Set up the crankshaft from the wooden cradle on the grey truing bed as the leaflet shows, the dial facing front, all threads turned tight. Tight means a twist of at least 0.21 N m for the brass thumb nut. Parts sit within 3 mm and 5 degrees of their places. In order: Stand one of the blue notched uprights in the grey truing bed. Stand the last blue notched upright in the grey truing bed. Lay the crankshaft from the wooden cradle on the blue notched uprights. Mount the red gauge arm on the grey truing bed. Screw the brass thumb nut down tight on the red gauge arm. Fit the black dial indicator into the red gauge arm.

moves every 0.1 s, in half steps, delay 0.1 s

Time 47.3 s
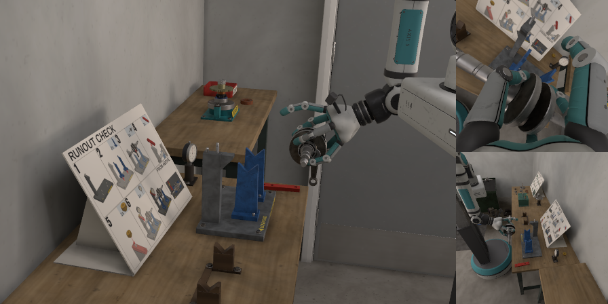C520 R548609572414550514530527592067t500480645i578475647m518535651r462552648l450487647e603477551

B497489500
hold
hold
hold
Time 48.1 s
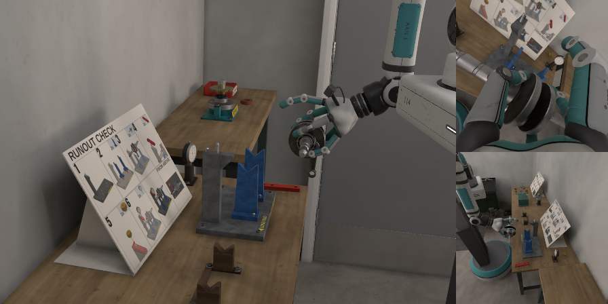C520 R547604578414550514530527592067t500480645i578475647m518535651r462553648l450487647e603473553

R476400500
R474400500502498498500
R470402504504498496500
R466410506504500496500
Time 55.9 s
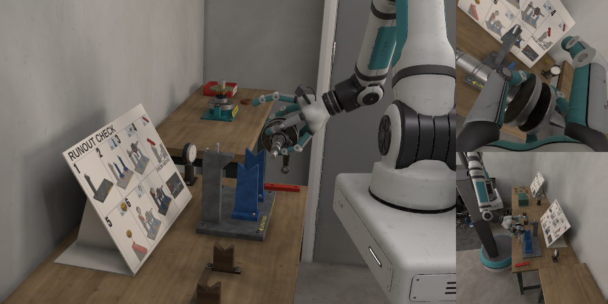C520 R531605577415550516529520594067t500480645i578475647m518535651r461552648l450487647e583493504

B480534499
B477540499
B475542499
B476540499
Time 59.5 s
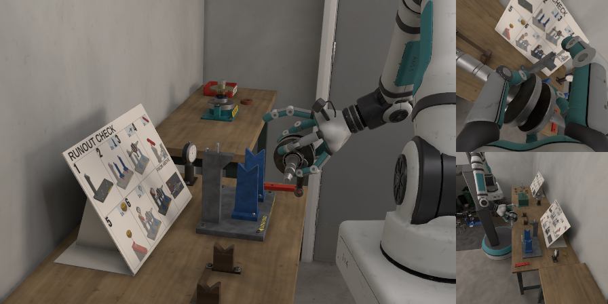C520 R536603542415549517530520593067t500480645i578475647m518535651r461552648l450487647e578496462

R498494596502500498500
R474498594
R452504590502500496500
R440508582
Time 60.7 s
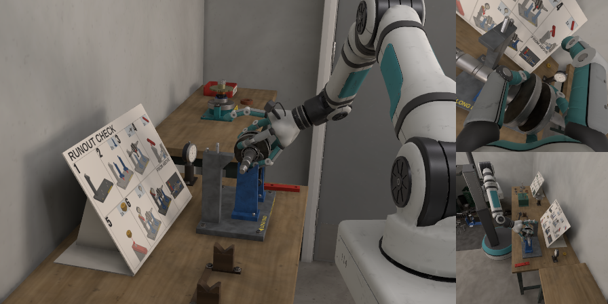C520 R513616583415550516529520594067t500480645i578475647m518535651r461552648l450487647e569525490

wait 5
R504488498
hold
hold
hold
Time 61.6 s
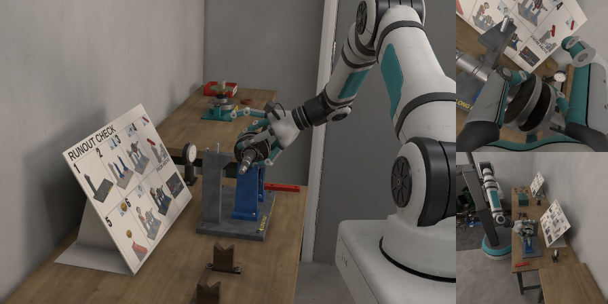C520 R513616583415550516529519594067t500480645i578475647m518535651r461552648l450487647e569525490

R502490494
R500492492
R500492492
R502494496
R502498496
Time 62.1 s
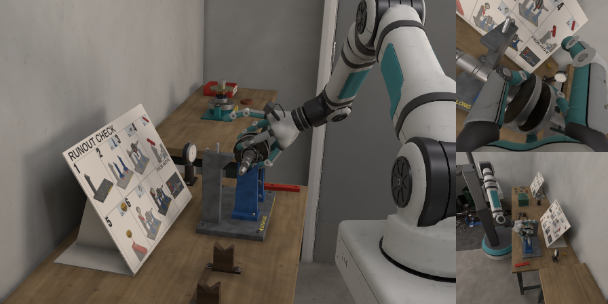C520 R513616582415550516529519594067t500480645i578475647m518535651r461552648l450487647e569525489

R502500496
R502500496
R502500496
R502500496
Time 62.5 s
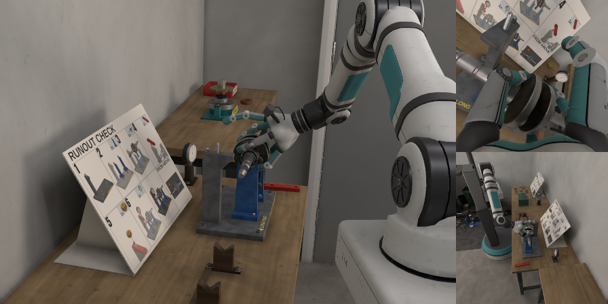C520 R513618582415550516529519594067t500480645i578475647m518535651r461552648l450488647e569526490

R502500496
R502500496
R504500496
R504500496
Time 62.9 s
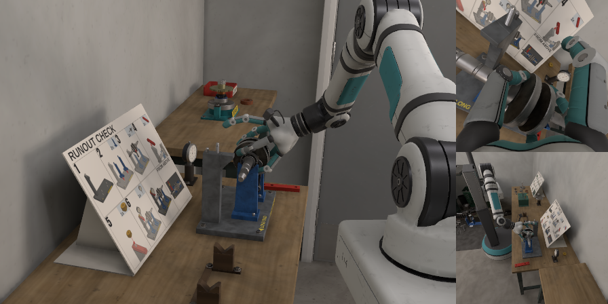C520 R513621582415550516529519594067t500480645i578475647m518535651r461552648l450488647e568527491

R504500496
R502500498
R502500498
R502500496
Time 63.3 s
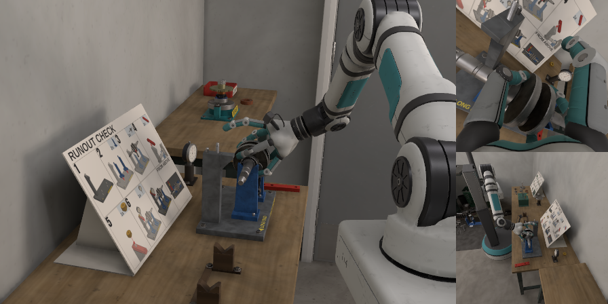C520 R513623583415550516529519594067t500480645i578475647m518535651r462553648l450488647e568528491

R502500494
hold
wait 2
Rt500487500m508512501r498501498l493498500
Rt500489498m509513501r497502497l489496500
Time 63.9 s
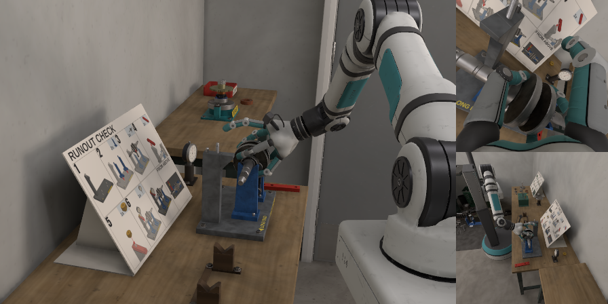C520 R513623583415550517529518594067t500480645i578475647m519535651r462553648l450488647e568529492

Rt500491497m510514501r496503496l486495499
Rt500484500m508511499r499501497l488494499
R498510494498500502500t500479502m502503499r504499499l493494499
R498512494t500478503m499499499r508496502l499493500
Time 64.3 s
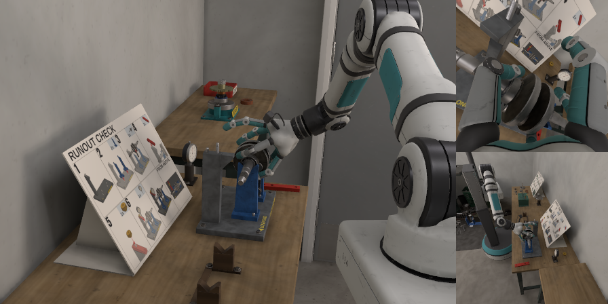C520 R513622583415550516529518594093t500464644i578475647m530550652r457555644l440487647e568528492

Rr509499504l506493501
Rr508498504l512494501
Rr507497503l515495500
Rr506495502l516497500
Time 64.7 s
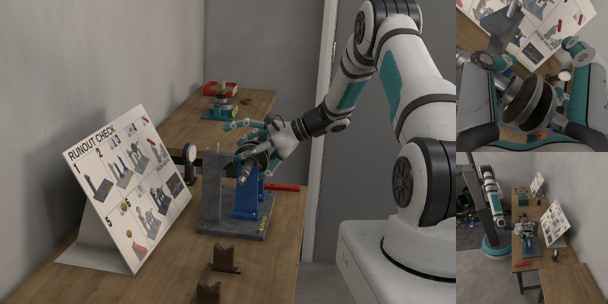C520 R513623583415549516528519594101t500446646i578475647m528548651r464555648l450484648e569530492

Rr503493501l510500499
Rr500492499l503503499
Rr496494498l496505499
Rr492497497l490506498
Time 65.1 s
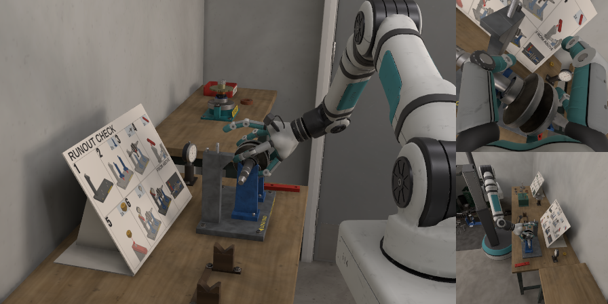C520 R513623583414549516528519594100t500446646i578475647m528548651r464553648l453485648e569530492

R504506498r492498496l487506498
R508510500r494497497l490501499
R510506498r499498498l498497500
R512496496r505500501l504495501
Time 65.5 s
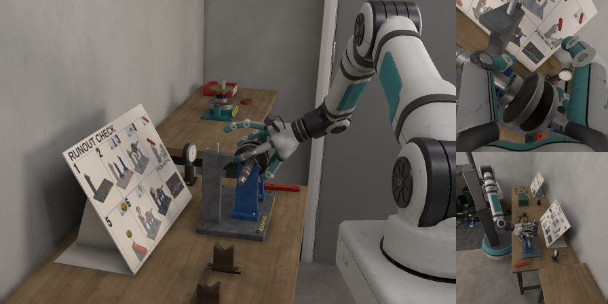C520 R514624583415549516529519594102t500446646i578475647m528548651r455551644l441491646e569531493

R522488494r506502502l505497501
R520490494
Rt500499500m501499499l502499500
Rt500498500m503499498r501500501l501497500
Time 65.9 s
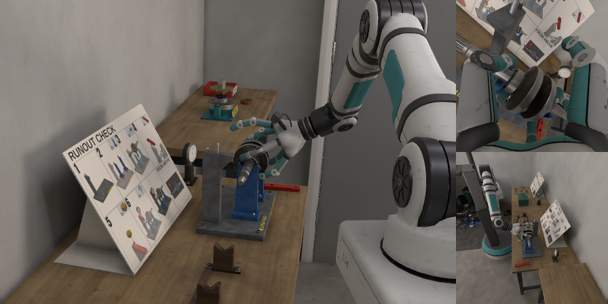C520 R518622583415550516529519594101t500446646i578475647m528548651r461553646l445487647e571529492

R500498498m505500498l500497500
R504494498t500498501m505500498l500497500
R512488498502500500500m503500497
R540472492t500499500
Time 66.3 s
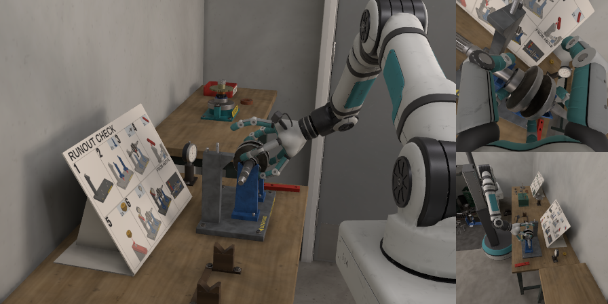C520 R518622583415550516529519594103t500444647i578475647m533547649r461553646l446483647e571529492

R572454484
R580432482500500498500
R570416486
R562430486
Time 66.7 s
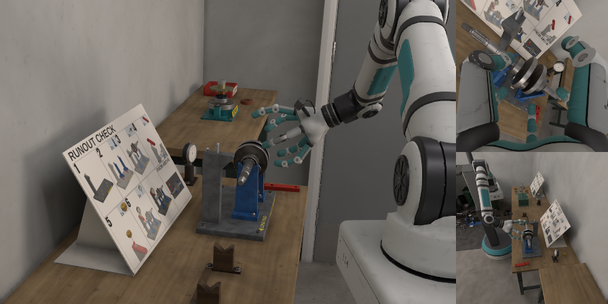C520 R533610580415550517529518594103t500443646i578475647m533547647r462553647l446483647e577522488

R562460484
R552484486
R538498490500498502500
R520504492
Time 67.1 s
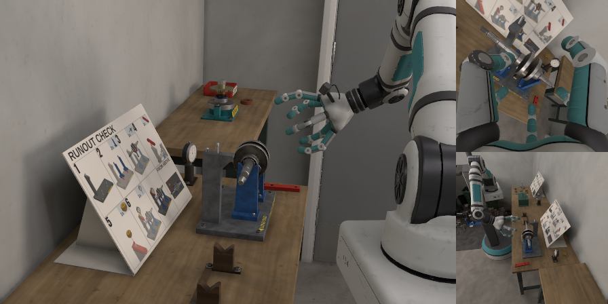C520 R545603578415550516529518594103t500443646i578475647m533547647r462553647l446483647e583516483

hold
hold
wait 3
R496500498
hold
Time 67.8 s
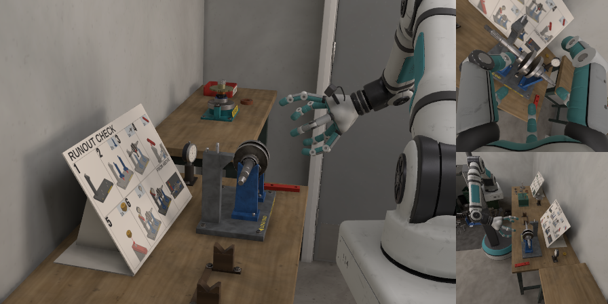C520 R547603577415549516528519594103t500443646i578475647m533547647r462553647l446483647e584517483

hold
hold
hold
B499496500
B498491500
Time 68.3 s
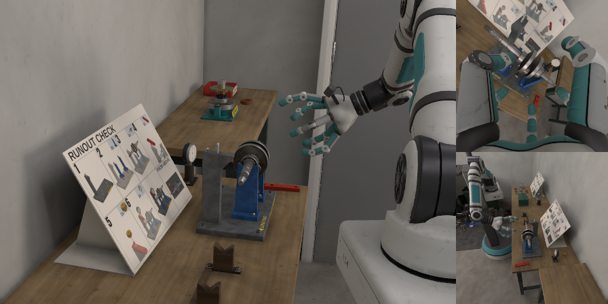C520 R547604577415549516528519594103t500443646i578475647m533547647r462553647l446483647e584517483

B496485500
B494479500
B493473500
B492469500
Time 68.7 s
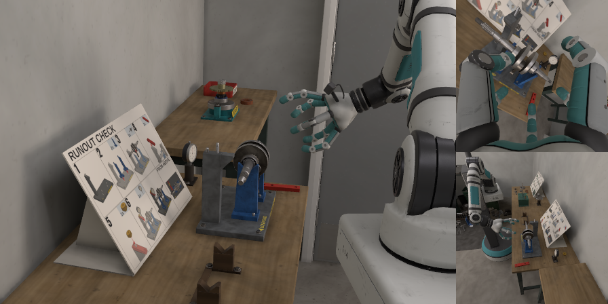C520 R549604586415549516528519594103t500443646i578475647m533547647r462553647l446483647e586517493

B491465501
B490461501
B490457500
B489454500
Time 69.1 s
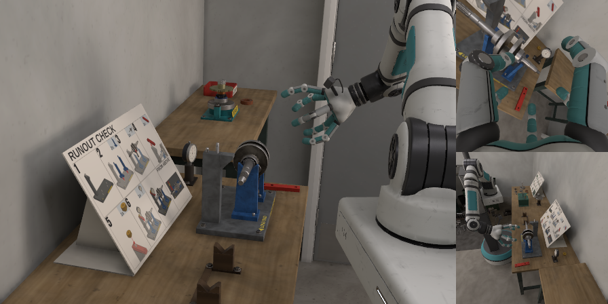C520 R551604601415550516528519594103t500443646i578475647m533547647r462553647l446483647e588517505

B488451500
B487450500
B487449500
B487448501
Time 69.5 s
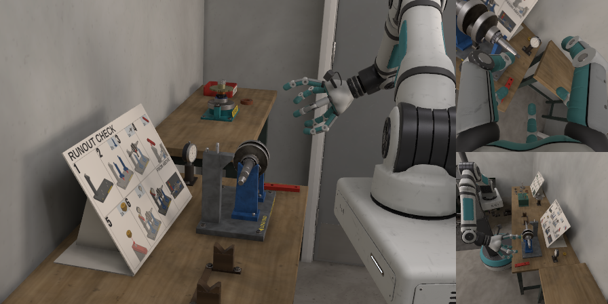C520 R556604626415550516528519594103t500443646i578475647m533547647r462553647l446483647e593517532

B487448501
B487450500
B487451500
B488453500
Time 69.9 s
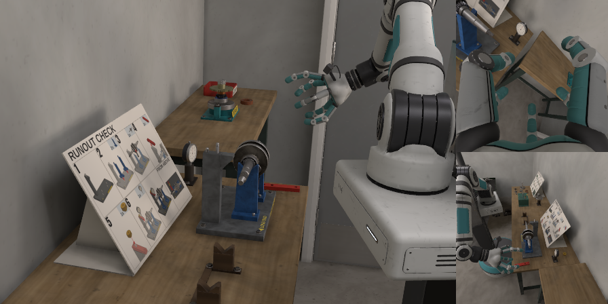C520 R559604646415550516528519594103t500443646i578475647m533547647r462553647l446483647e596517550

B489456501
B490459501
B491463500
B491467500
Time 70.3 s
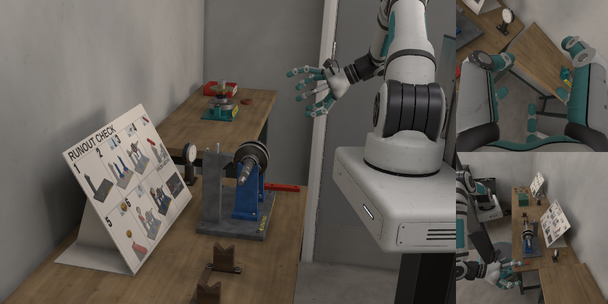C520 R562604666414549515528519594103t500443646i578475647m533547647r462553647l446483647e600517570

B492472500
B494477500
B496483500
B497488500
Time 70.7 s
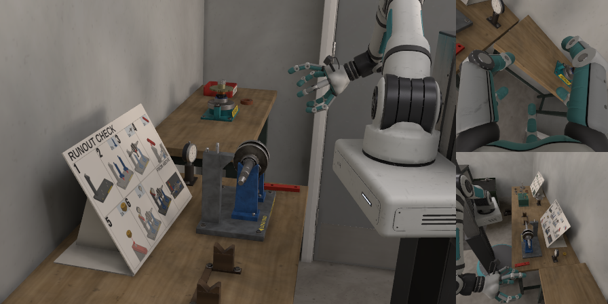C520 R565604678414549515528519594103t500443646i578475647m533547647r462553647l446483647e602517583

B499494500
hold
hold
hold
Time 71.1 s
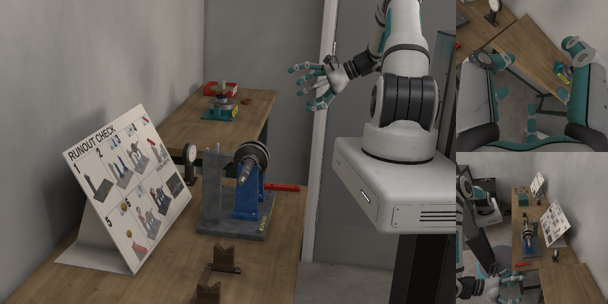C520 R565604680414549515528519594103t500443646i578475647m533547647r462553647l446483647e603517586

hold
R496512484510486490500t500501500i523492491m499498500r501499500l474491500
R492524466522472480500t500505500i535489482m497495500r503496500l441480482
R490526460528464476500t500508500m495493500r505493500l446482481
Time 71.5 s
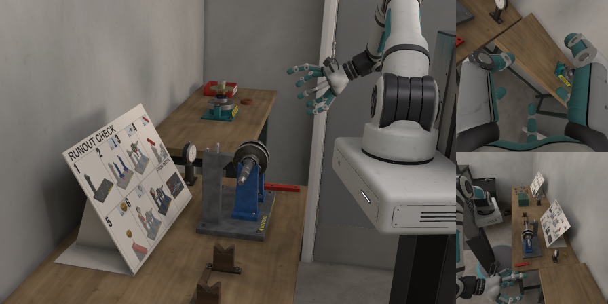C520 R565606677416553512522512597102t500443646i590471644m533546647r462552647l433478649e602517586

R492524464530458474500t500510500m494491500r507491500
R494522468530454474500t500511500m494491500r507490500
R494522470530452476500t500511500m493490500r507490500
R496520470528452480500t500505500m497496500r507490500
